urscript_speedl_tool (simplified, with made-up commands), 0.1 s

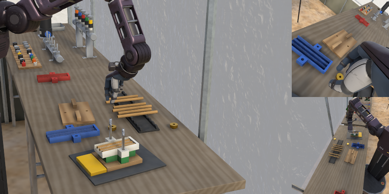R -106 518 1354, -17 98 -10, -50 0 86, 10, tips 13 23 105, 13 56 106, 6 36 62, -8 34 55, -18 34 49. Base. Camera 676, 1 35 94, 100 -2 0

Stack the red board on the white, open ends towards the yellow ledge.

speedl(in_tool([-0.008, 0.059, 0.000, 0.00, 0.00, 0.00]), a=5)
rq_move(173)
set_thumb([0.000, -0.106, 0.000])
set_index([0.000, 0.107, 0.000])
set_middle([0.000, 0.000, 0.000])
set_ring([0.000, 0.000, 0.000])
set_little([0.000, 0.000, 0.000])
set_base([0.000, 0.000, 0.00])
